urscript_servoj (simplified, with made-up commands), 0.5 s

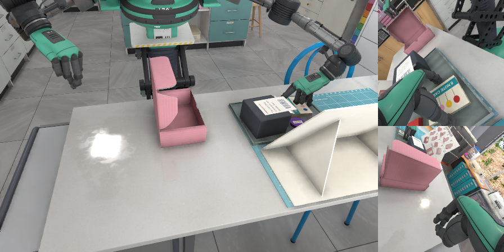R joints 47 62 -16 108 86 -81 -25, 517 -287 951, 7 -3 -100, 62 78 2, 0, tips 14 35 120, 24 49 125, 4 50 126, -10 43 56, -22 41 51. L joints 66 61 -57 58 112 -92 -104, 499 429 775, -1 0 -100, 10 100 -1, 91, tips 15 6 125, 23 -100 125, 7 -100 125, -9 -40 66, -21 -39 59. Torso joints 189. Base. Camera 1125 -108 1284, -74 16 -65, 20 98 2
right: servoj([0.8128, 1.0898, -0.2775, 1.8777, 1.5057, -1.4068, -0.4316])
right: rq_move(255)
right: set_thumb([0.014, 0.035, 0.120])
right: set_index([0.024, 0.049, 0.125])
right: set_middle([0.004, 0.050, 0.126])
right: set_ring([-0.010, 0.043, 0.056])
right: set_little([-0.022, 0.041, 0.051])
left: servoj([1.1481, 1.0649, -0.9917, 1.0099, 1.9481, -1.6053, -1.8178])
left: rq_move(13)
left: set_thumb([0.015, 0.006, 0.125])
left: set_index([0.023, -0.100, 0.125])
left: set_middle([0.007, -0.100, 0.125])
left: set_ring([-0.009, -0.040, 0.066])
left: set_little([-0.021, -0.039, 0.059])
set_torso([0.189])
set_base([0.000, 0.000, 0.0000])

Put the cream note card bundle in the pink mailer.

right: set_thumb([0.017, 0.059, 0.111])
right: set_index([0.021, 0.039, 0.120])
right: set_middle([0.005, 0.039, 0.118])
right: set_ring([-0.010, 0.043, 0.055])
right: set_little([-0.022, 0.042, 0.051])
left: servoj([1.1460, 1.0633, -0.9916, 1.0077, 1.9469, -1.6020, -1.8210])
left: rq_move(43)
left: set_thumb([0.015, -0.001, 0.124])
left: set_index([0.023, -0.091, 0.125])
left: set_middle([0.007, -0.090, 0.125])
left: set_little([-0.021, -0.039, 0.060])
